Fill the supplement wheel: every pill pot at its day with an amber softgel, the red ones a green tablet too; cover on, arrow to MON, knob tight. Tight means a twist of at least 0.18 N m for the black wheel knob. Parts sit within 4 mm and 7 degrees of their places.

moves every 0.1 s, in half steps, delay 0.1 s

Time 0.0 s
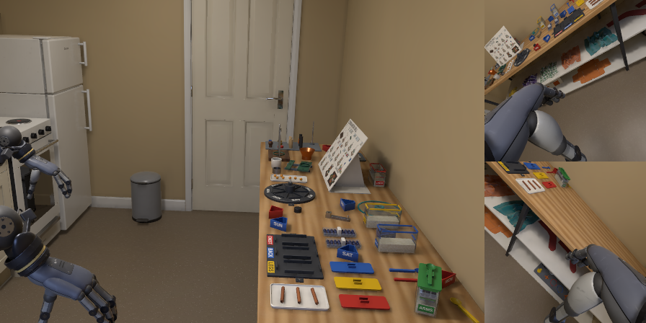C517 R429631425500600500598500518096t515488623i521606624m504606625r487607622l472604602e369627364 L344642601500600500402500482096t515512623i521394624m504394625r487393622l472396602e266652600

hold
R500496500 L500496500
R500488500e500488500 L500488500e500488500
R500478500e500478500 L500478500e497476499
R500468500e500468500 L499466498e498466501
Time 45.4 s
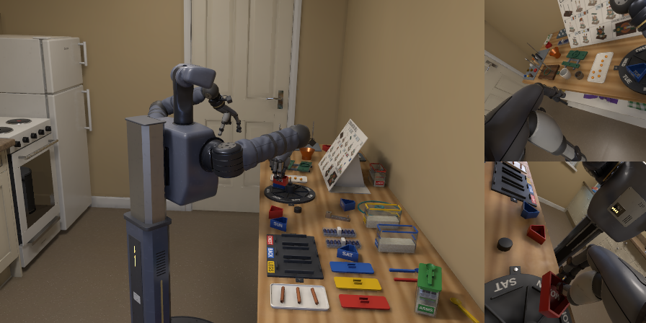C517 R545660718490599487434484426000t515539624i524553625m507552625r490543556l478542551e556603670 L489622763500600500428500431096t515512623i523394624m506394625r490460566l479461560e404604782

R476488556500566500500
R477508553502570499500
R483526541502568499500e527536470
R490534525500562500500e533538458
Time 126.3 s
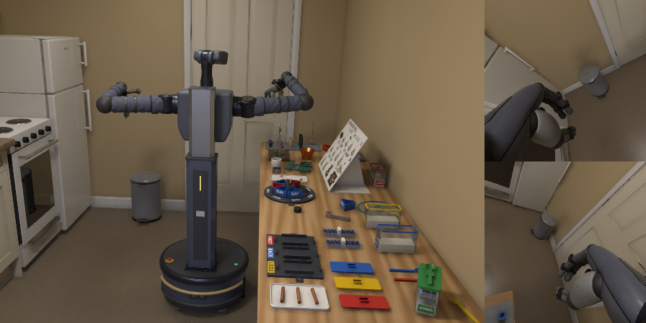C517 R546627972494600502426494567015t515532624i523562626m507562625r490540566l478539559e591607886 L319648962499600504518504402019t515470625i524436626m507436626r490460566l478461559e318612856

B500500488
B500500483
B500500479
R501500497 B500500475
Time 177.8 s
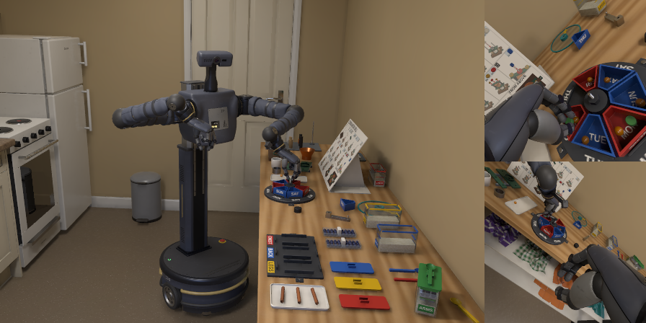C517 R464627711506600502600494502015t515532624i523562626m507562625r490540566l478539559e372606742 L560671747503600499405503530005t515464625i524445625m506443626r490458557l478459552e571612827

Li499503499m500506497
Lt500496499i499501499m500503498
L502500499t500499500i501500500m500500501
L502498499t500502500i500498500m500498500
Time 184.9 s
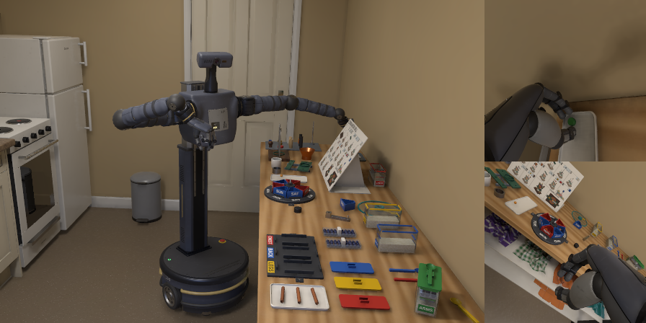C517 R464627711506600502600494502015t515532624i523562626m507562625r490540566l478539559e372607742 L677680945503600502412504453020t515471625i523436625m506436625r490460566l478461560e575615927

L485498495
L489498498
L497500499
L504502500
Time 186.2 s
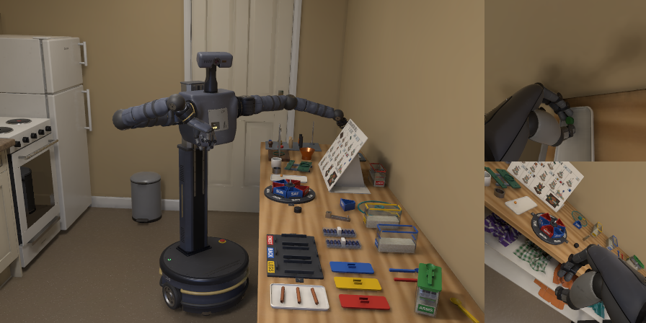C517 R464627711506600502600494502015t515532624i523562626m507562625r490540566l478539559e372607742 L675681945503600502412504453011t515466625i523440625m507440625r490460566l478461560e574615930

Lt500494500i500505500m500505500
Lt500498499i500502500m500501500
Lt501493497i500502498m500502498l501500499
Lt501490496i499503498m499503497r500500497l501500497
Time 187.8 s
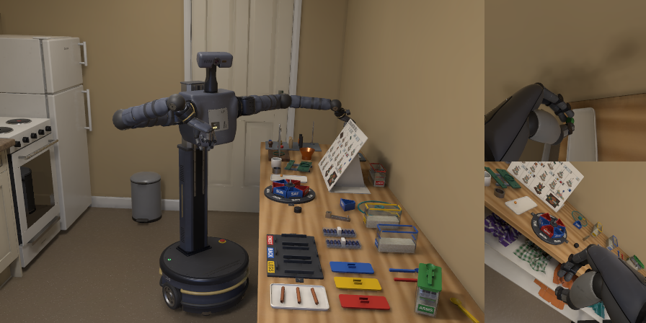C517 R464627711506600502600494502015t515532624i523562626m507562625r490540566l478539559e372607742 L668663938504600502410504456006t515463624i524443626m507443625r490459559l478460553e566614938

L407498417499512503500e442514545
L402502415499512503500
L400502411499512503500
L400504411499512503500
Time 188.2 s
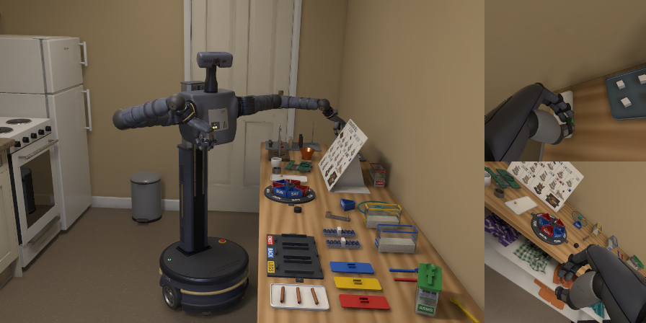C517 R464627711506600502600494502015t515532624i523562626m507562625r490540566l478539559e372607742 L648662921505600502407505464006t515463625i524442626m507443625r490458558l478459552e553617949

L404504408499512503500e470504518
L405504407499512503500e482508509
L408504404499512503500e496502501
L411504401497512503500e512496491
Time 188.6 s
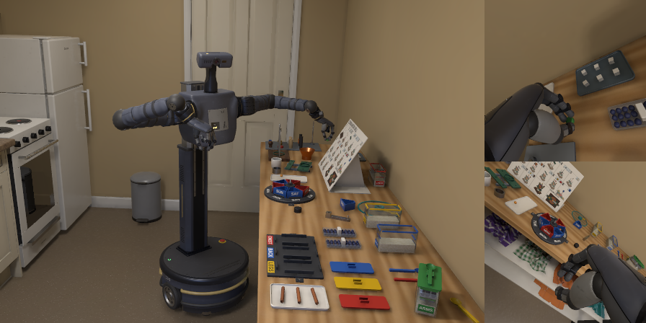C517 R464627711506600502600494502015t515532624i523562626m507562625r490540566l478539559e372607742 L628662901505600502404505472006t515463625i524442626m507443625r490458558l478459552e546618953

L415506398500512504500e527500486
L419504394499514503500
L423504392499514503500
L427504391500512504500
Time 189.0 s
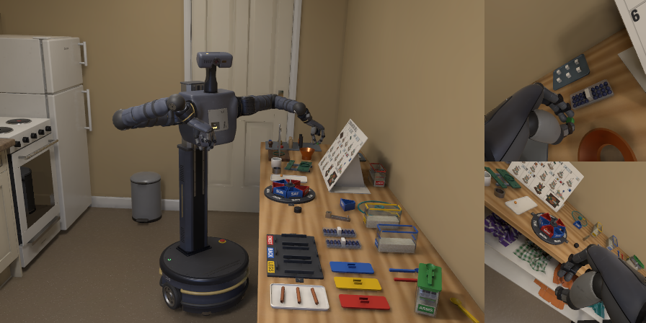C517 R464627711506600502600494502015t515532624i523562626m507562625r490540566l478539559e372607742 L610662879505600501402505481006t515463625i524442626m507443625r490458558l478459552e551617950

L432504387500512504500
L436502385499512503500
L439502384501512502500
L445502382500512500500
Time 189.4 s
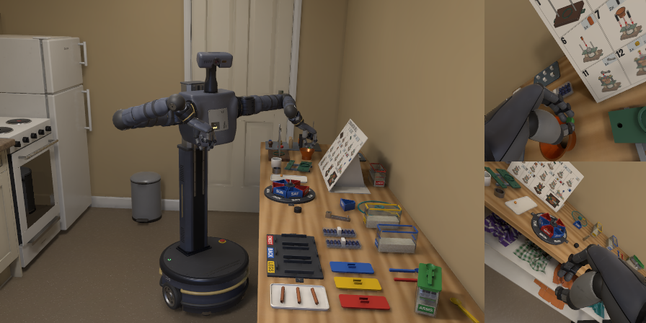C517 R464627711506600502600494502015t515532624i523562626m507562625r490540566l478539559e372607742 L595662855504600500401504490006t515463625i524442626m507443625r490458558l478459552e568614936

L451500380500510500500e578480366
L455500380499510503500
L459498379500512500500
L462500375500512500500
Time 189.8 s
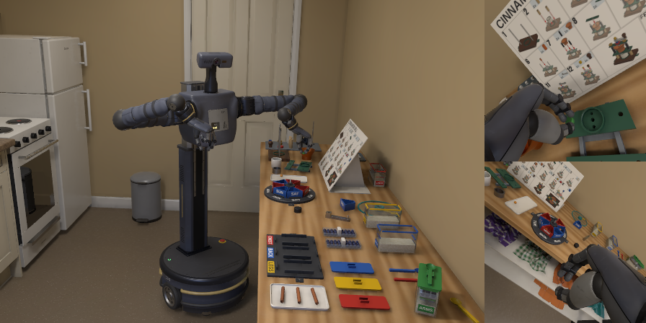C517 R464627711506600502600494502015t515532624i523562626m507562625r490540566l478539559e372607742 L585662829504600500400504498006t515463625i524442626m507443625r490458558l478459552e585610907

L466500374498512501500
L472500374498512501500e505492372
L476500374500512500500e495490378
L480500373500512500500t501493498r500499499e484492382
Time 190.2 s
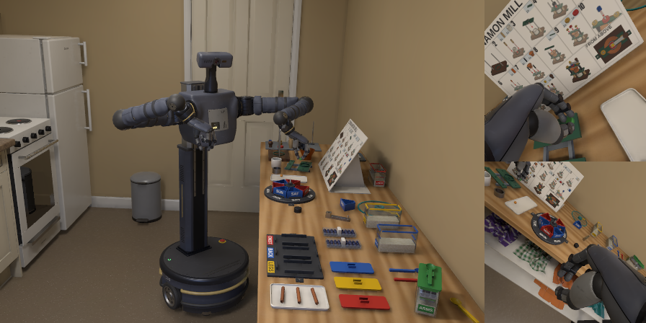C517 R464627711506600502600494502015t515532624i523562626m507562625r490540566l478539559e372607742 L578662801504600500400504506006t515463625i524442626m507443625r490458558l478459552e590609877

L484500371498514501500
L490498371498512501500
L495498372498512501500
L497500373497512499500e458500405
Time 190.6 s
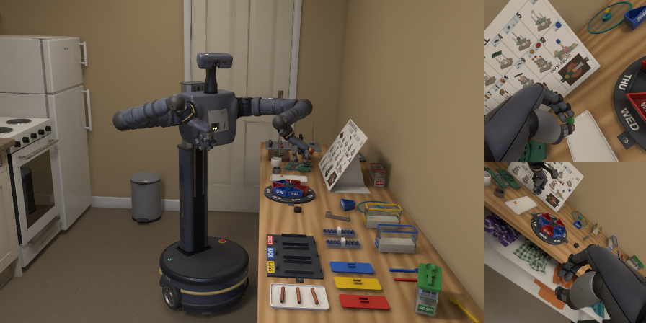C517 R464627711506600502600494502015t515532624i523562626m507562625r490540566l478539559e372608742 L574662773503600500401503515006t515463625i524442626m507443625r490458557l478459552e585608852

L499500372497512499500e450496406
L501500371497512499500
L501500371497512499500
L500504380497512499500
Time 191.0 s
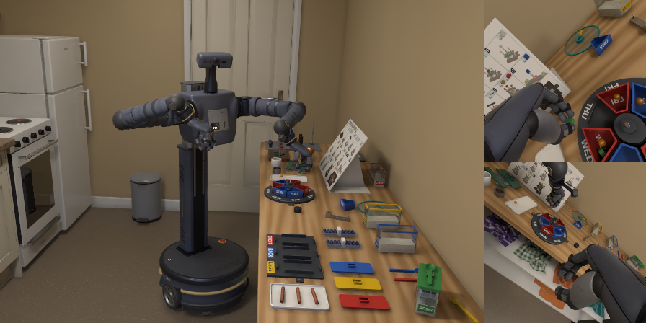C517 R464628711506600502600494502015t515532624i523562626m507562625r490540566l478539559e372607742 L574662745503600500403503524006t515463625i524442626m507443625r490458557l478459552e574608831

L501518401497510499500
L502530431497508499500
L503540467
L506536493499502498500
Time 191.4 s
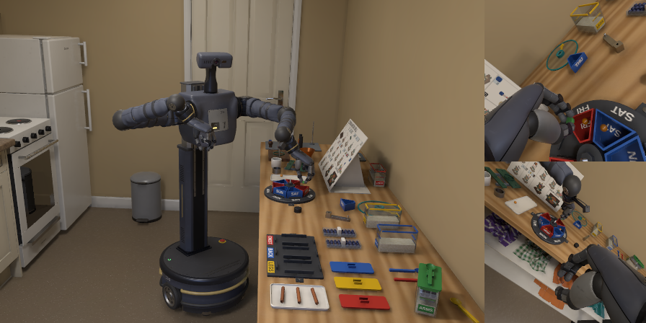C517 R464628711506600502600494502015t515532624i523562626m507562625r490540566l478539559e372607742 L573667726503600499405503530006t515463625i524442626m507443625r490458557l478459552e559613816

L505520502
hold
hold
hold
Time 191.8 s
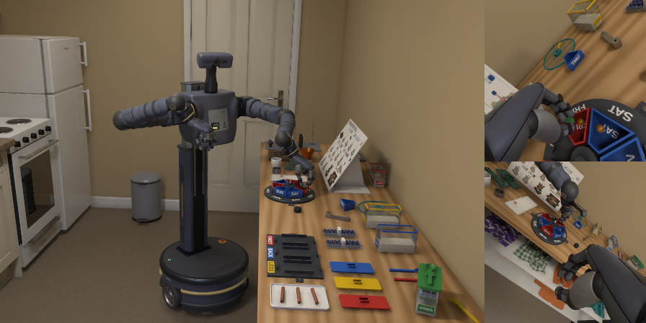C517 R464627711506600502600494502015t515532624i523562626m507562625r490540566l478539559e372607742 L574671726503600499405503530006t515463625i524442626m507443625r490458557l478459552e558615815

hold
L501500502
hold
L499500503
Li498506498
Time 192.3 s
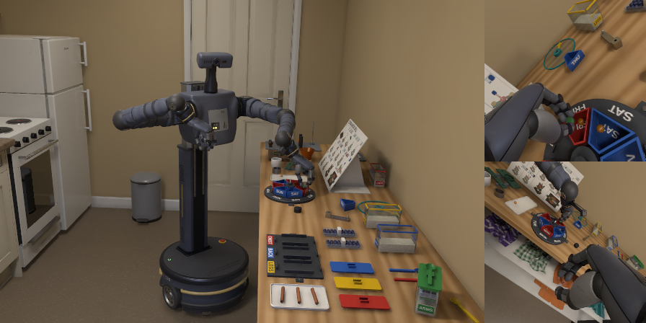C517 R464627711506600502600494502015t515532624i523562626m507562625r490540566l478539559e372607742 L574671726503600499405504530006t515463625i524442626m507443625r490458557l478459552e558615815

hold
hold
Lt500496499i500503499m500502499
L500498500t500499500i500501500m500501500
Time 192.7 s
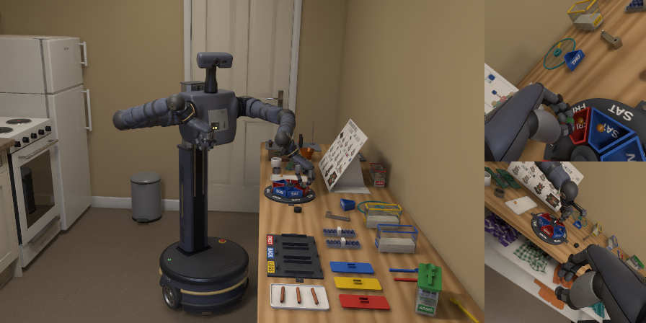C517 R464627711506600502600494502015t515532624i523562626m507562625r490540566l478539559e372607742 L574671726503600499405504530006t515464625i523443626m507443625r490458557l478459552e558615815

L500496500t500501500i500499500m500499500
Lt500502500i500497500m500497500
Lt500503500i500496500m500496500
Lt500506500i500494500m500493500r500501501l500500501
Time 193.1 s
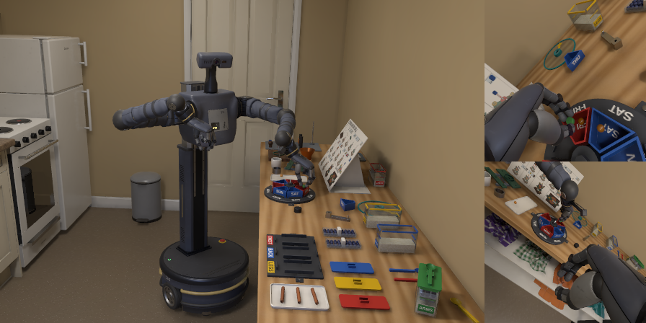C517 R464627711506600502600494502015t515532624i523562626m507562625r490540566l478539559e372607742 L574670726503600499405504530010t515466625i524441626m507441625r490458557l478459552e558615815

Lm500495500r500501502l500500503
Lt500503500i500498500r500502506
Lr500501506l500500503
Ll501502504
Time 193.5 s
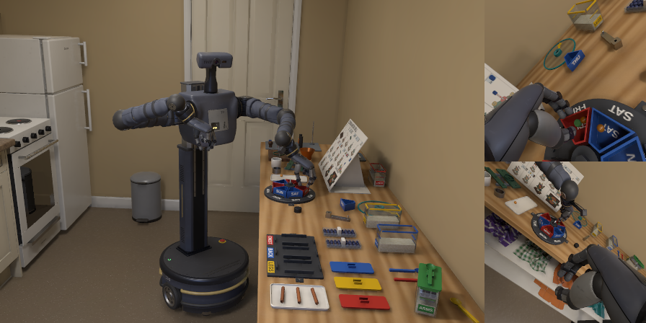C517 R464627711506600502600494502015t515532624i523562626m507562625r490540566l478539559e372607742 L574670726503600499405504530020t515471625i524436626m507435625r490460561l478459555e558615815

hold
L501494502m500501500r500500502l501501503
L502476506e509480507
L504458518
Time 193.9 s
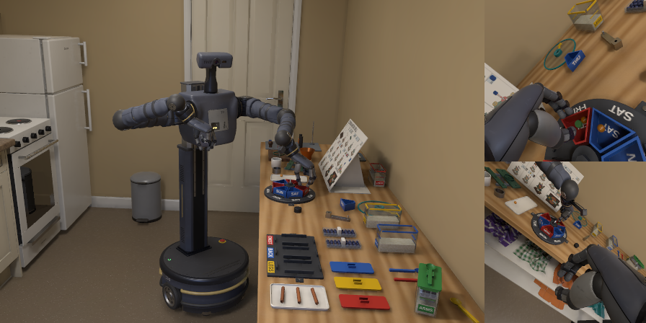C517 R464627711506600502600494502015t515532624i523562626m507562625r490540566l478539559e372607742 L574670727503600499405503530020t515471625i524436626m507436625r490460565l479461559e558615815

L515448550
L523448585
L530454608
L532462620e576470606
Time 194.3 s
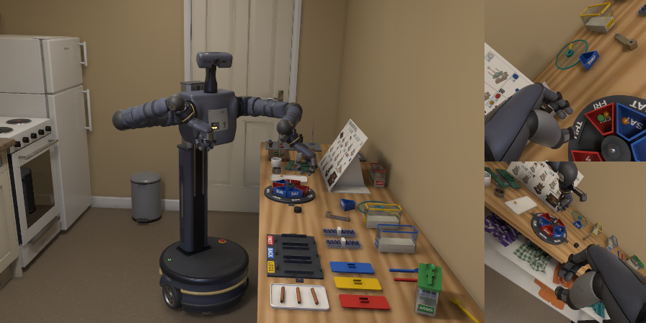C517 R464628711506600502600494502015t515532624i523562626m507562625r490540566l478539559e372607742 L577659739504600498405504530020t515471625i524436626m507436625r490460566l479461559e568608824

L531468623e566470612
L530468621
L531470617
L527470607
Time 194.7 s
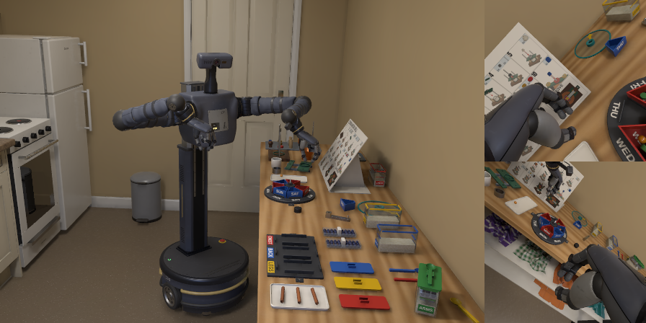C517 R464627711506600502600494502015t515532624i523562626m507562625r490540566l478539559e372608742 L584652765504600498405504530020t515471625i524436626m507436625r490460566l479461559e583603848

L521478584
L515486556
L508494527
L503498507
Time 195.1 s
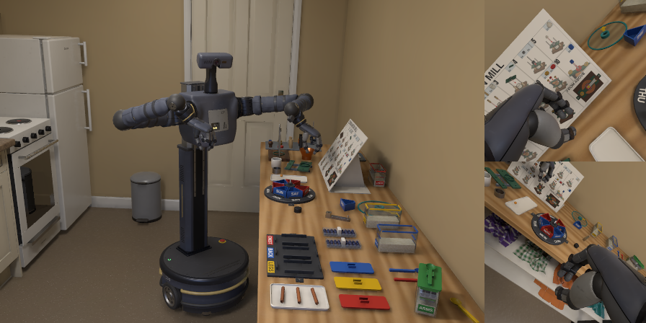C517 R464627711506600502600494502015t515532624i523562626m507562625r490540566l478539559e372608742 L588647781503600498405504530020t515471625i524436626m507436625r490460566l479461559e588602866

hold
hold
B500500499
B500500493
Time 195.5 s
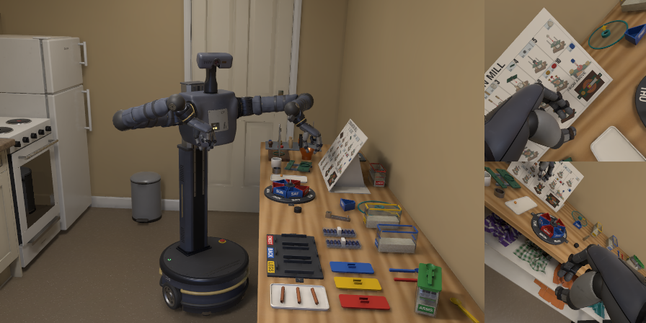C517 R464627711506600502600494502015t515532624i523562626m507562625r490540566l478539559e372608742 L588647781503600499405504530020t515471625i524436626m507436625r490460566l479461559e588602867

B500500483
B500500470
R496500500 L497498497 B500500458
B499500448
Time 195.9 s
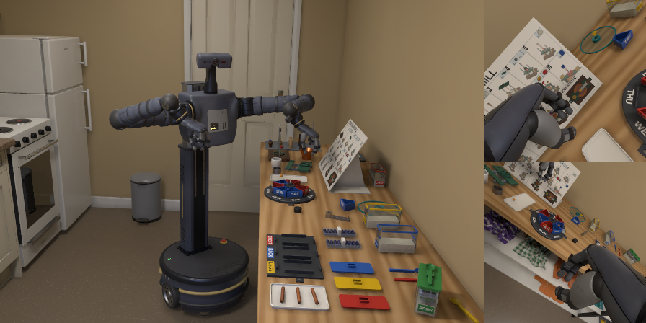C517 R455627711506600502600494496015t515532624i523562626m507562625r490540566l478539559e367608745 L583647773503600498407503536020t515471625i524436626m507436625r490460566l479461559e588602861

R496500500 B499500439
L497500499 B499500433
L497500499500502500500 B500500427
B499500424
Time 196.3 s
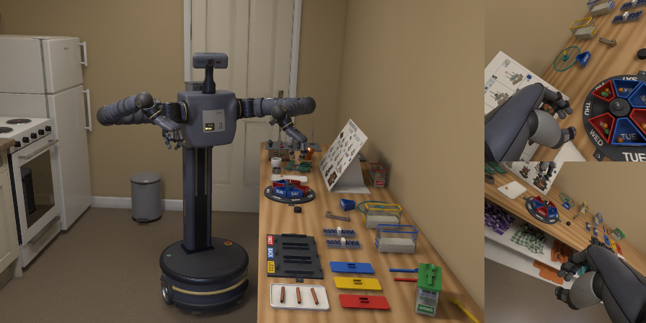C517 R427627713506600501597494477015t515532624i523562626m507562625r490540566l478539559e348608763 L564647750503600498415503553020t515471625i524436626m507436625r490460566l479461559e586602836

B499500423
B499500424
R499498503 B500500427
B499500432
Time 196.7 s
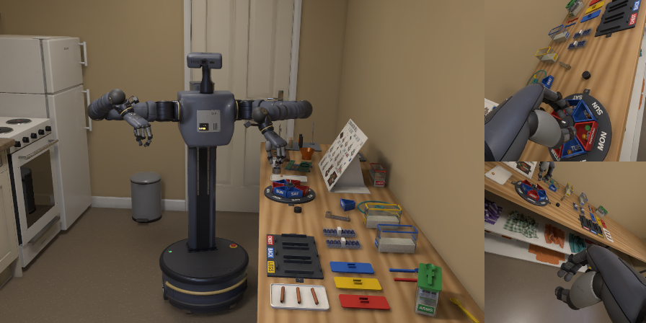C517 R394627723506600499589494455015t515532624i523562626m507562625r490540566l478539559e329608790 L536647728502600498431503572020t515471625i524436626m507436625r490460566l479461559e578602807

B499500439
B499500447
R503500501 B500500457
R504500499 L503500501 B500500468
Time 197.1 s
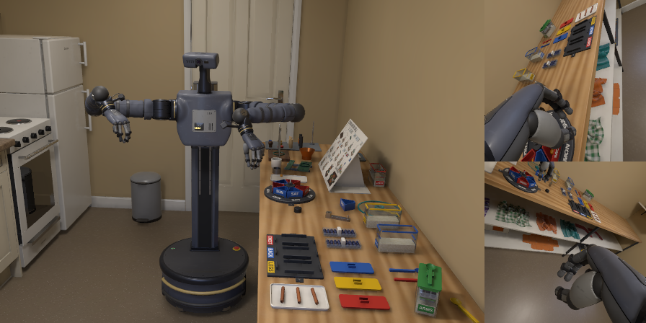C517 R371627736506600498580494440015t515532624i523562626m507562625r490540566l478539559e318608815 L511647715502600497444503583020t515471625i524436626m507436625r490460566l479461559e566602784

L504500500 B500500480
B501500492
R504498499 L504500500 B508500498
B522500498
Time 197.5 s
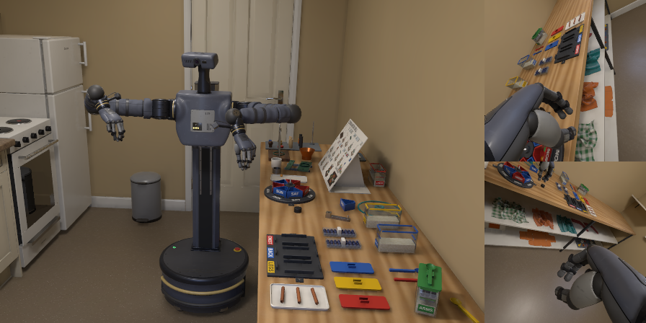C517 R365627740506600498577494436015t515532624i523562626m507562625r490540566l478539559e316608824 L504647712502600497449504586020t515471625i524436626m507436625r490460566l479461559e561602777

L500504496500498500500 B537500495
B549500493
R498506490 B555500491
B557499491
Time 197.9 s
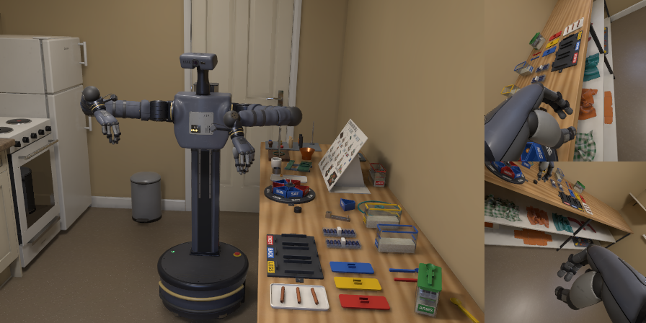C517 R363627724506600498576494435015t515532624i523562626m507562625r490540566l478539559e315608811 L502647694502600497449504586020t515471625i524436626m507436625r490460566l479461559e559602761

B553499491
B544500494
B531500497
B517500498
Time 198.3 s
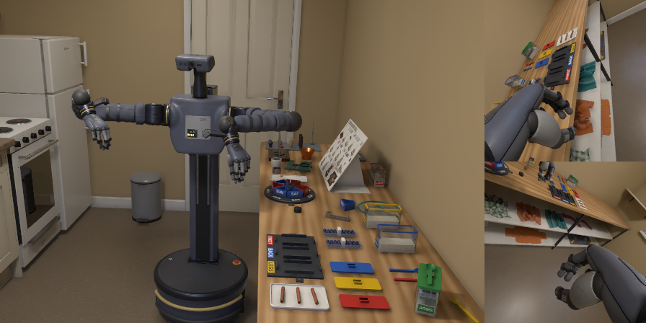C517 R359628704506600498574494433015t515532624i523562626m507562625r490540566l478539559e313608792 L497648671502600497451503587020t515471625i524436626m507436625r490460566l479461559e556602736

hold
hold
hold
hold
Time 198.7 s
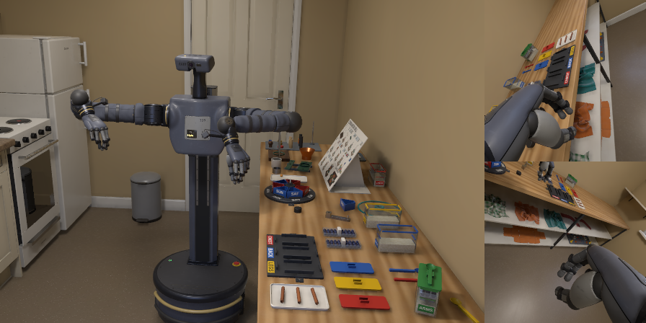C517 R359627703506600498574494433015t515532624i523562626m507562625r490540566l478539559e313608788 L497647670502600497451504587020t515471625i524436626m507436625r490460566l479461559e556602731

hold
hold
hold
L503498503t500497500i500502500m500501500
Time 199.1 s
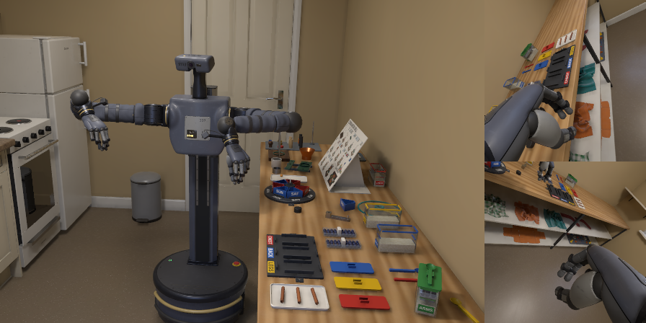C517 R359627703506600498574494433015t515532624i523562626m507562625r490540566l478539559e313608788 L497647669502600497451504587020t515471625i524436626m507436625r490460566l479461559e556602731

L524502506500494500500m500502500
L548508510500486500500
L579512517500478500500
L605512523500472500500
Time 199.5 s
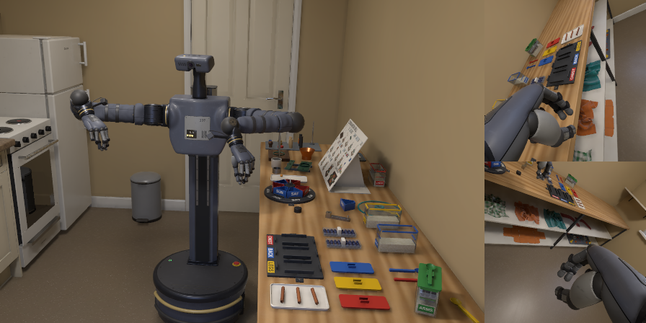C517 R358628703506600498574494433015t515532624i523562626m507562625r490540566l478539559e313608788 L504648671502600497445504584015t515468625i524438626m507438625r490460566l479461559e559603734

L619514526500468500500e559508559
L623516526500466500500
L623516526499466498500
L623516526499466498500
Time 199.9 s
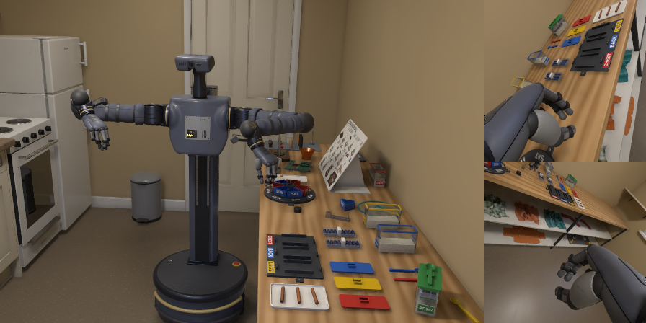C517 R359627703506600498574494433015t515532624i523562626m507562625r490540566l478539559e313608788 L530652676502600497427504568015t515468625i524438626m507438625r490460566l479461559e571606746

L624516528499466498500
L624516528500466500500
L623514526502466499500e527506556
L623514526501466497500e523506551
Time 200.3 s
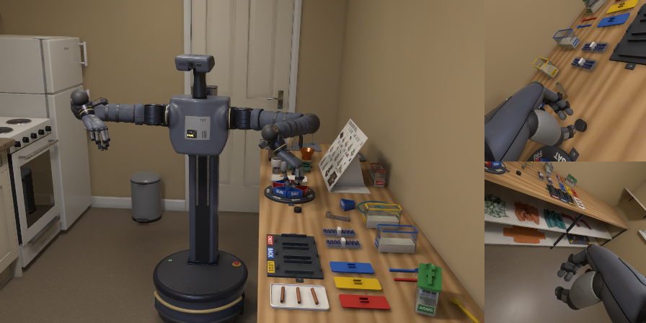C517 R359627703506600498574494433015t515532624i523562626m507562625r490540566l478539559e313608788 L557655682503600497412504547015t515468625i524438626m507438625r490460566l479461559e580610760

L623516526499466498500e521510550
L623518526499466498500e515510541
L625516526499466498500e511506534
L623516526500466500500e508504527
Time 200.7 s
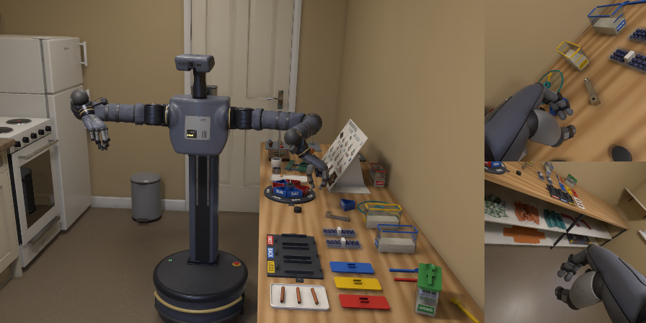C517 R359627703506600498574494433015t515532624i523562626m507562625r490540566l478539559e313608788 L584659688505600499403505523015t515468625i524438626m507438625r490460566l479461559e584611770

L617518527500466500500
L605522523499468498500
L572528516501474497500
L539532507501482497500
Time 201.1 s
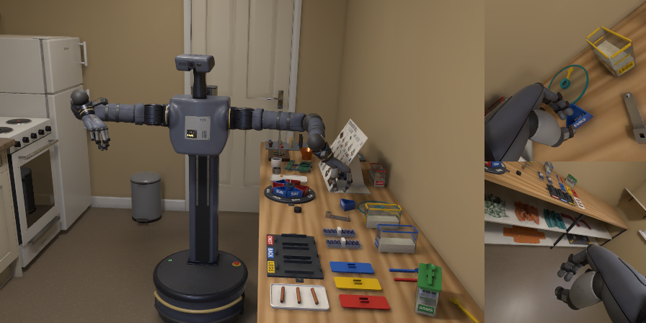C517 R359627703506600498574494433015t515532624i523562626m507562625r490540566l478539559e313608788 L608663693505600500400505499015t515468625i524438626m507438625r490460566l479461559e586612774

L513522501499492498500
hold
hold
hold
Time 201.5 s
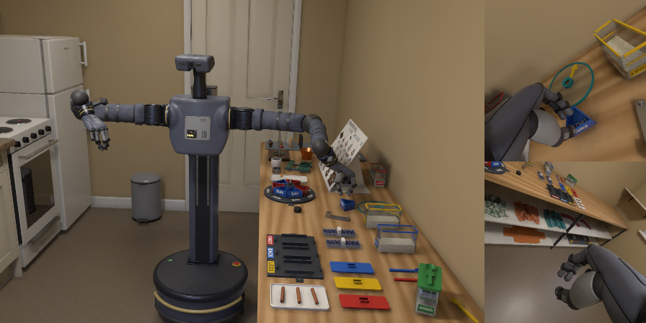C517 R359627703506600498574494433015t515532624i523562626m507562625r490540566l478539559e313608788 L611667694505600500400505493015t515468625i524438626m507438625r490460566l479461559e585613773

L498522501
L496544500
L496550500
L498542501
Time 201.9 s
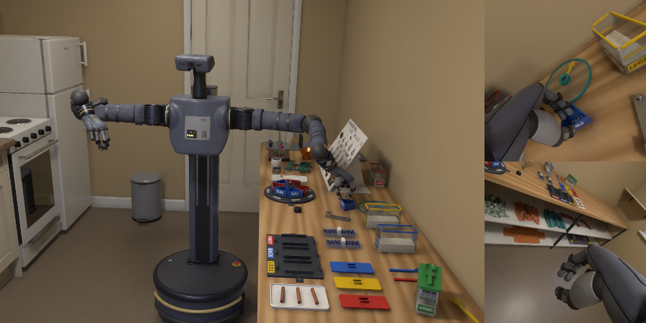C517 R359627703506600498574494433015t515532624i523562626m507562625r490540566l478539559e313608788 L611673694505600500400505493015t515468625i524438626m507438625r490460566l479461559e585614773

L498524501
hold
hold
hold
Lt500493500i500506500m500505500
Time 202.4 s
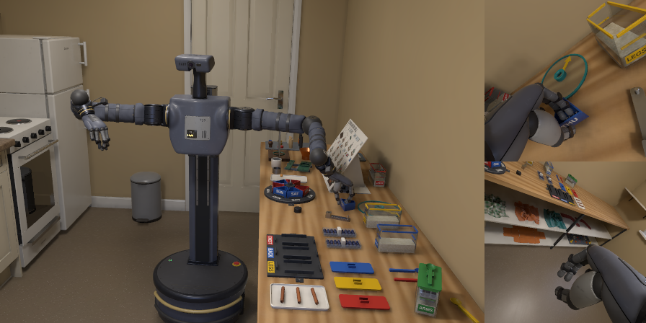C517 R359627703506600498574494433015t515532624i523562626m507562625r490540566l478539559e313608788 L610677694505600500400505493015t515468625i524438626m507438625r490460566l479461559e585615772

hold
Lt500493499i500507499m500506499
Lt500493499i500507499m500506499
Li500506500m500505500
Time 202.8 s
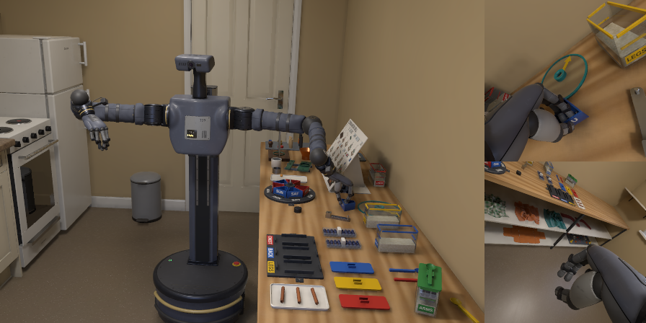C517 R359627703506600498574494433015t515532624i523562626m507562625r490540566l478539559e313608788 L611677694505600500400505493002t515461625i524445626m507444625r490460566l479461559e585615772

Lt500498499i500501500m499500500
Lt501492497i499502498m499502498l500500499
Lt502486495i498504497m499504497r500500497l500500497
Lt502484494i498506497m500506497
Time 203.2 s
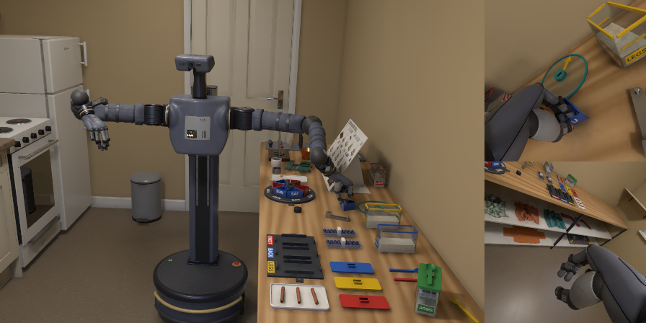C517 R359627703506600498574494433015t515532624i523562626m507562625r490540566l478539559e313608788 L611677694505600500400505493000t515460624i524446625m506445625r490460565l479461559e585615772

L500488500500502500500t502486495r500500497l501500497
L500468500500504500500i498507497m500507497r500500497l501499498
L498438505500512500500l501499498
L493410511501524502500r499500497l500500498
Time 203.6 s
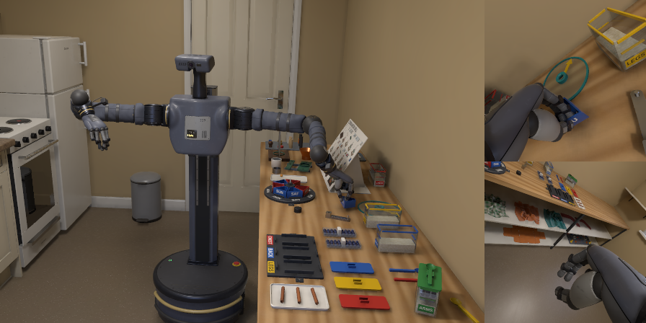C517 R359627703506600498574494433015t515532624i523562626m507562625r490540566l478539559e313608788 L610673694505600500400505496000t515459624i523446625m507445625r491460561l479460555e585614773

L485412523501540502500
L474440538499560503500m499506497r500499497l500500498
L467470549499572503500
Re499500498 L464488552501574504500e503520610
